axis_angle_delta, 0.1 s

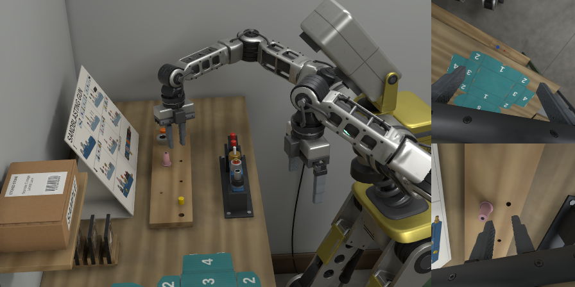R 463 -367 91, 3 13 -99, -99 -15 -5, 27. L 350 270 355, 0 0 -100, 0 100 0, 110. Camera 891 1368 1244, -25 -80 -55, -95 32 -3

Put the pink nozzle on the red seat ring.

right position: 2.8 0.1 -0.4; rotation: -0.84 0.09 0.53 7.5
left position: 0.0 0.0 0.0
